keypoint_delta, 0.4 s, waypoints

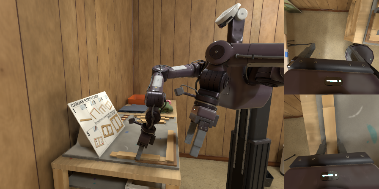R -15 410 699, -31 95 6, 20 0 98, 35. L 148 232 446, -32 94 -13, 16 19 97, 110. Base. Camera 444, 0 17 99, 100 0 0

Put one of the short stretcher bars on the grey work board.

R520501496503499508499500489 L500500500 B500500500
